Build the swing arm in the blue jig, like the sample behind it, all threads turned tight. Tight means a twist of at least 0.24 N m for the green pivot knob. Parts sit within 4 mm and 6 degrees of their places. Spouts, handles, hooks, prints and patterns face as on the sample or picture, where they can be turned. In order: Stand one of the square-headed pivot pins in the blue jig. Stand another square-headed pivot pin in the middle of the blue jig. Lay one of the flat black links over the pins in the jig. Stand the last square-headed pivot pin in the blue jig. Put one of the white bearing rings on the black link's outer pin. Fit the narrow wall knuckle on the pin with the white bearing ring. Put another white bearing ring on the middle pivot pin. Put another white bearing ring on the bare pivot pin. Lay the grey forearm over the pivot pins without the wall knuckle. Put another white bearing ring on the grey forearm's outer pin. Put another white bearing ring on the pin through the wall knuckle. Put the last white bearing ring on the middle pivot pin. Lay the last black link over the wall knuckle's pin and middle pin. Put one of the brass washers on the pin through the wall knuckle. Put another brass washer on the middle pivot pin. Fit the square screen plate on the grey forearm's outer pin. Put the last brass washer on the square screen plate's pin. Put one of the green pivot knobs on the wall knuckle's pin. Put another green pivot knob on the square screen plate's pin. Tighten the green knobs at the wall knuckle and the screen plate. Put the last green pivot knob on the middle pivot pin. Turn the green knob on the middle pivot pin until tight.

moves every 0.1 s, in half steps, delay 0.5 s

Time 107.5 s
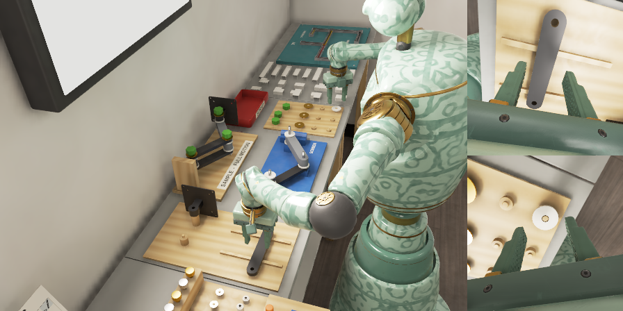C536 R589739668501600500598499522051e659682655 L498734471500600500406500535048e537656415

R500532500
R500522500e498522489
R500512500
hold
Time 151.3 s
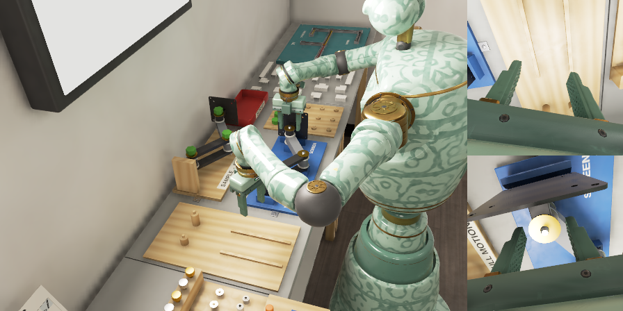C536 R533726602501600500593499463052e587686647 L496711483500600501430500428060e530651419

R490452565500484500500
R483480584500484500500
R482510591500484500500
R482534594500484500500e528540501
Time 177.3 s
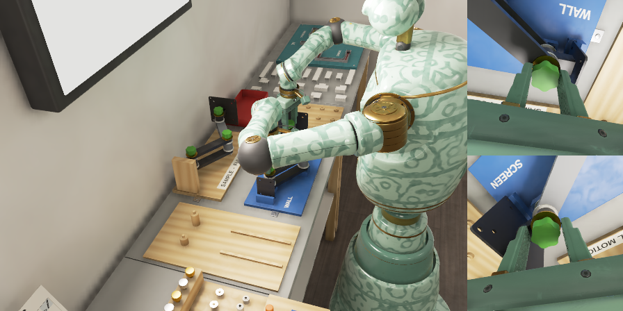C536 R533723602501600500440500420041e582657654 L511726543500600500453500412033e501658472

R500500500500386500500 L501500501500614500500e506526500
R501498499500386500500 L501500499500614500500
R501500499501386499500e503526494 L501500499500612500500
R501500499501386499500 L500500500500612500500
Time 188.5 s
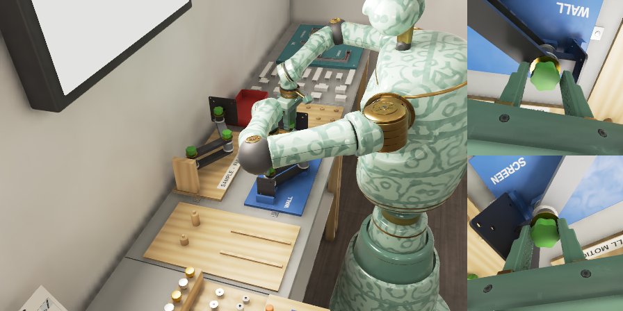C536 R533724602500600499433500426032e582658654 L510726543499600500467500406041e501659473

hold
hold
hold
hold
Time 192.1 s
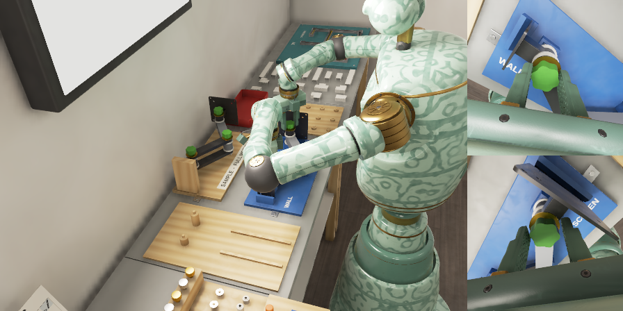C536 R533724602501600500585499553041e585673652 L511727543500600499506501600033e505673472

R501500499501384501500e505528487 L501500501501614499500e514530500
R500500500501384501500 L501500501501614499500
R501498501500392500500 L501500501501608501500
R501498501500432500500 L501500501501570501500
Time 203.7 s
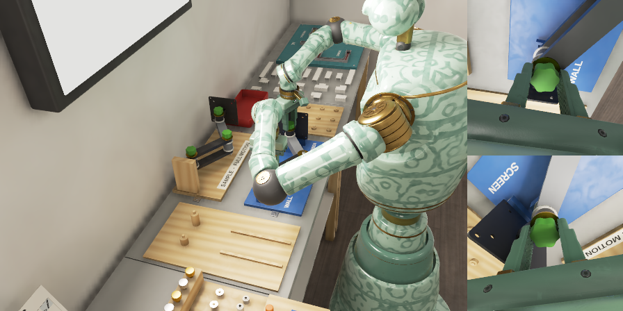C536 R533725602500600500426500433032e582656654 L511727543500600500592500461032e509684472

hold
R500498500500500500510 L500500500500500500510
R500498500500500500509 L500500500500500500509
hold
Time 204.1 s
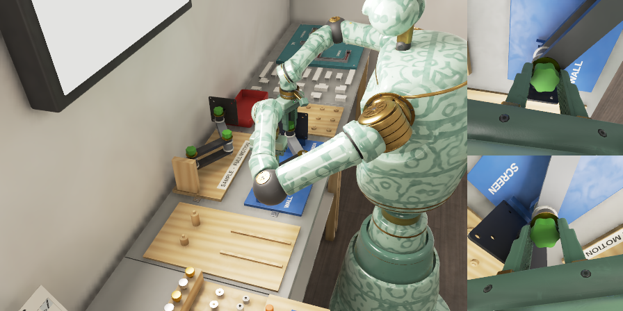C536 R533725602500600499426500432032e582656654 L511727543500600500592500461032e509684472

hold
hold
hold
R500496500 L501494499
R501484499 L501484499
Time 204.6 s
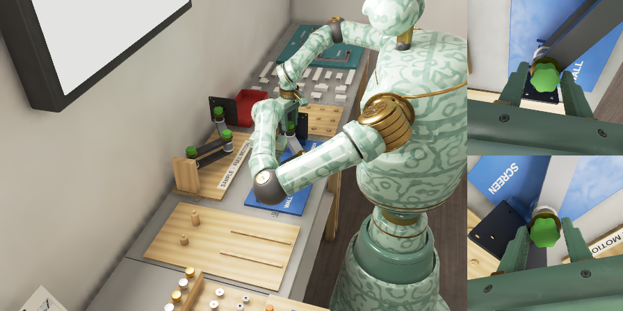C536 R533725602500600499426500432041e582656654 L510727543500600500592500461042e509684472

R503466500 L501474499500498500519
R501448501 L500464497
R501440501500498500507 L498460489
R501446501500494500500 L492456469
R501456510500488500500 L488458443
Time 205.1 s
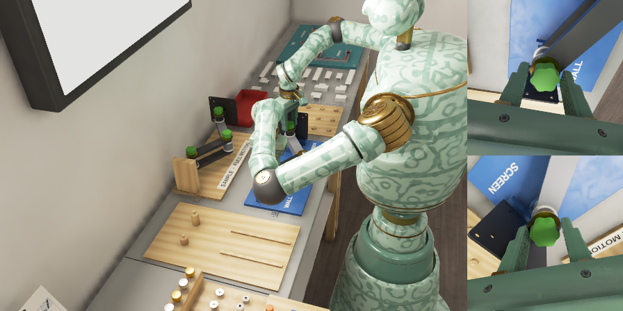C536 R533724602500600499426500432041e582656654 L511726543500600500592500461041e509684472

R502462526500482500500 L481466419
R502472542501476499500 L477476406
R504488557501474499500 L476484399
R504502565500472500500 L475488397
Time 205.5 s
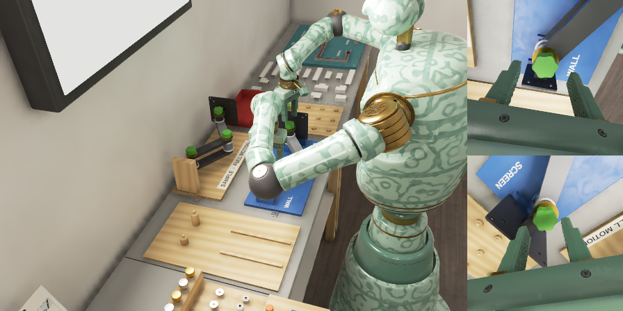C536 R533714602500600499427499431048e582650655 L510719542500600500593500462060e507679472

R504514571500470500500 L476492396
R505520572500470500500 L477496403
R505522567500472500500 L478498413
R502524561500472500500 L482500423e546498443
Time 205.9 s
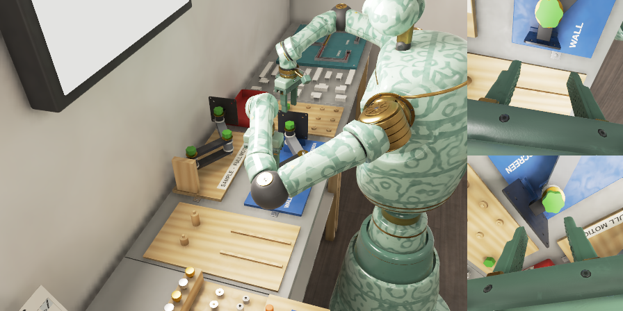C536 R533707609500600500438500422048e586646657 L506713525500600500593500462060e508673457

R502526561503472500500 L484500427500500500500e549530456
R505530564503470500500 L482502429e552558470
R505534569501468499500 L484502433e549562482
R505538578500466500500 L489502447e537546490
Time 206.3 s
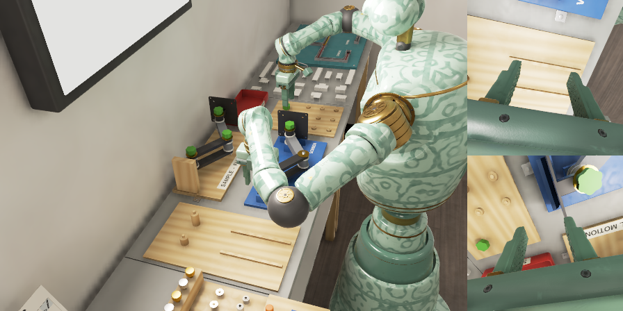C536 R534710623500600499455499411048e594650662 L501711504500600500593500462060e517669437

R506542582500462500500 L494502467e521528496
R506544582500460500500 L496500484e508514500
R505544581501462501500 L499500496
R505544581501462501500
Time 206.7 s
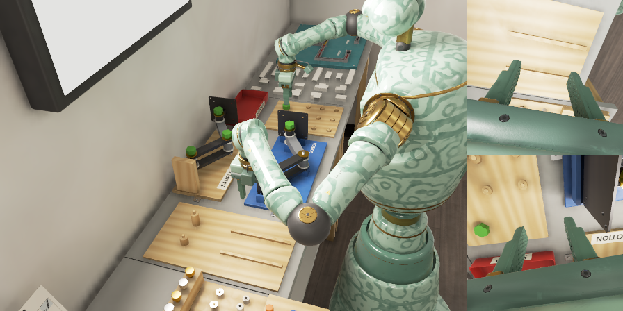C536 R535716637500600499475500403048e600654664 L497711489500600501592500462060e527673427

R503544577501462501500
R502540569501466501500
R502536561501470501500
R503532555500472500500
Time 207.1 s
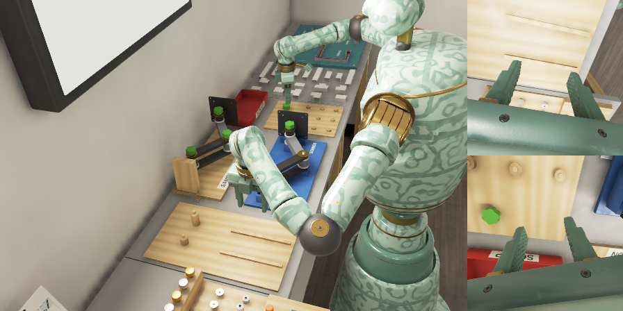C536 R536725654501600499502499400048e606660666 L496711483500600500592500462060e533680425

R501528548500476500500
R502522537501482501500
R502514526503488500500
hold
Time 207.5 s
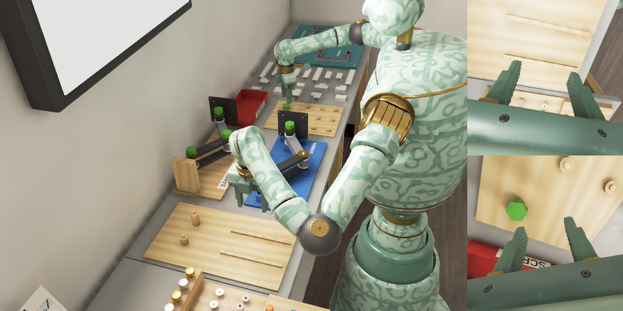C536 R537734669501600499527499404048e608665665 L496711483500600500592500462060e533680425

hold
hold
hold
hold
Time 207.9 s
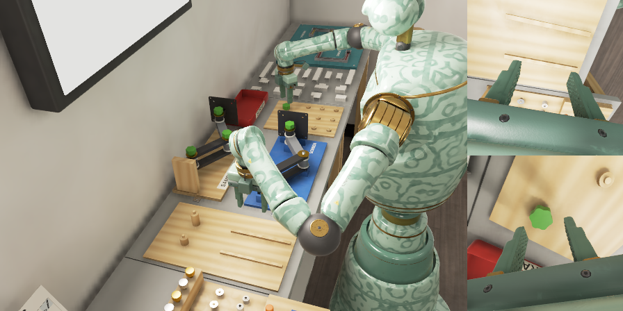C536 R538740678501600499541499409048e606668664 L496711483500600500592500462060e533680425

R500508500
R499518499
R499534499
R500542500
R500538500
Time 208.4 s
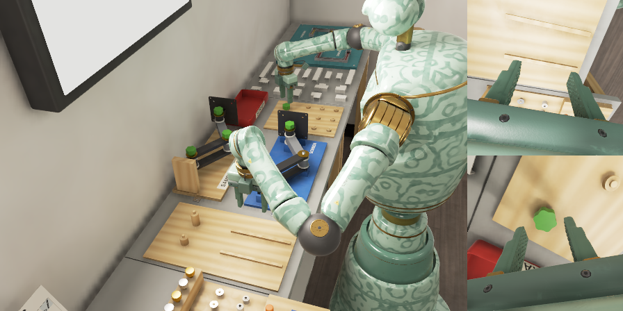C536 R538740679501600500542499409048e606668664 L496711483500600500592500462060e533680425

R500526500
R503514500
hold
R500498500
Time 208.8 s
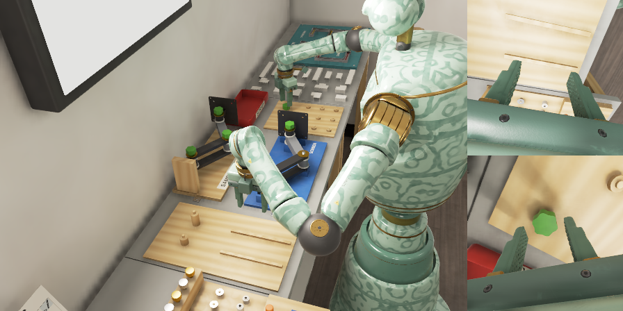C536 R538745679501600500542499409048e605670663 L496711483500600500592500462060e533680425

R500498500499500501460
R500498500499500501460
R501500499500500500460
R501498499501500501490
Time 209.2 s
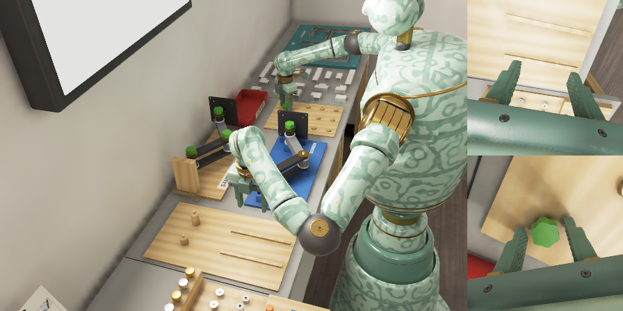C536 R538750679501600500542499409048e604673662 L496711483500600500592500462060e533680425

R501498499500500500490
R501500501500500500490
R500500500
hold
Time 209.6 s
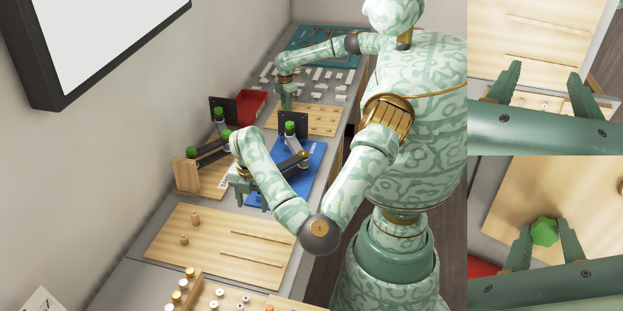C536 R538750679501600499542499409033e604673662 L496711483500600500592500462060e533680425

hold
hold
hold
R500490500500496500500
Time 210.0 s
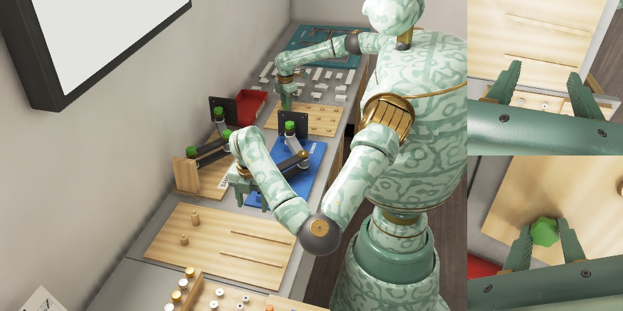C536 R538750679501600500543499409033e604673662 L496711483500600500592500462060e533680425

R500478497500492500500
R500460489500484500500
R501446480500476500500
R502436468500468500500
R503436456500466500500
R504440446500464500500
R503444439499462499500
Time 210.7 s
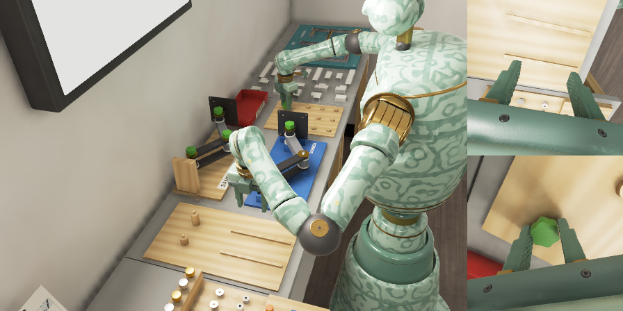C536 R538748679500600500545499411033e604672662 L496711483500600500592500462060e533680425

R503448434499462499500
R503452431499462499500
R505456427499462499500
R504458425499462499500
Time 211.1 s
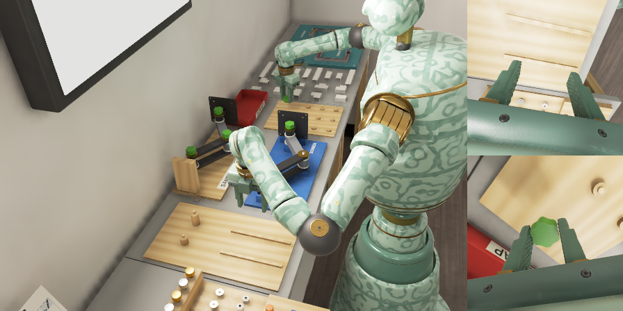C536 R538736673500600500562500422033e608668665 L496711483500600500592500462060e533680425

R504462422500460500500
R504464419500460500500
R505468418499462499500
R505470418499462499500
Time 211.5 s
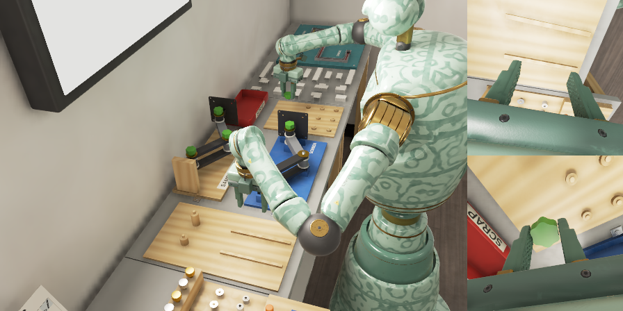C536 R538725659500600500581500441033e610664666 L496711483500600500592500462060e533680425

R504474417499462499500
R504476417500462500500
R504478414500462500500
R505482415499462499500
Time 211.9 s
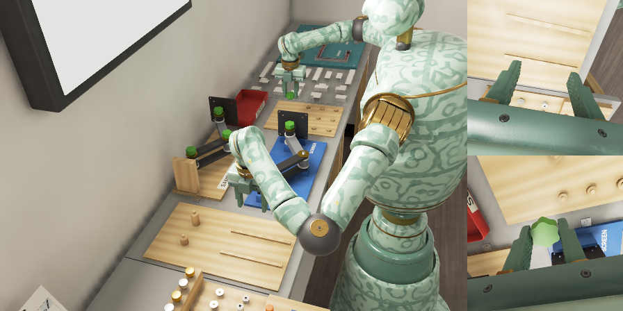C536 R539717644500600500594500466033e607661666 L496711483500600500592500462060e532680425

R504486414499462499500
R504488414497462500500
R504492414499462501500
R505496415500460500500
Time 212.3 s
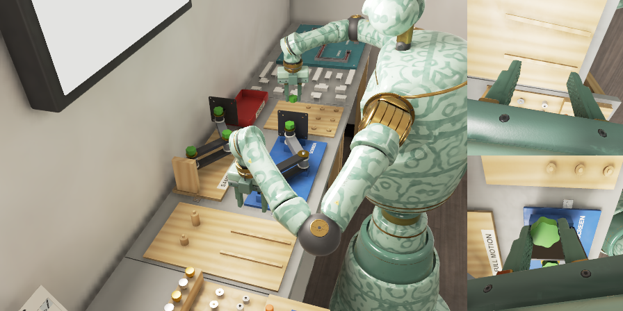C536 R539711627500600500600500493033e601659664 L496711483500600500592500462060e533680425

R505500415500462500500
R504504414499462499500
R504510414499462501500
R505514415499462501500
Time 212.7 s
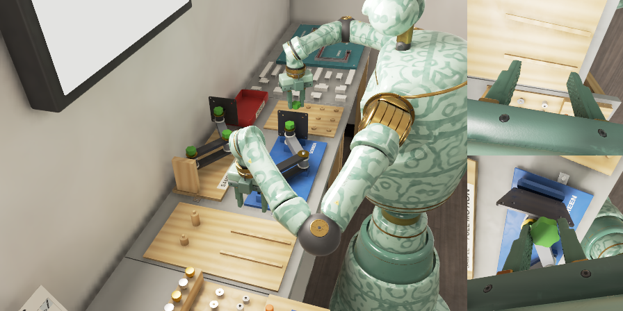C536 R540708609501600500598499521033e591658659 L496711483500600500592500462060e532680425

R505520418500462500500
R504526419500462500500
R505532427500464500500
R505532438499468501500e475544450
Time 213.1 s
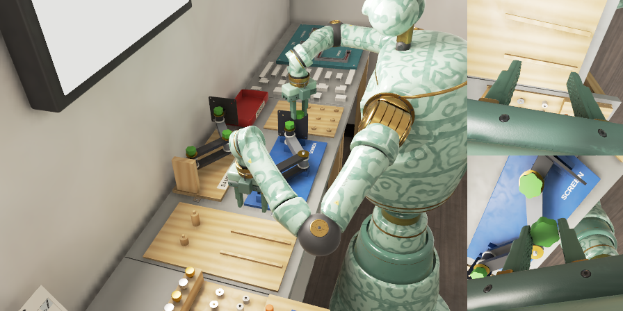C536 R541708591501600500588499547033e579659651 L496711483500600500592500462060e532680425

R503524456497476500500
R502516470497486500500
R500506486500494500500
hold
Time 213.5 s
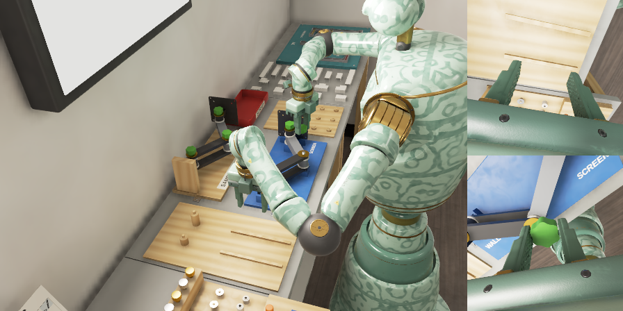C536 R541713573501600500572499569033e568663640 L496711483500600500592500462060e532680425

hold
hold
hold
hold
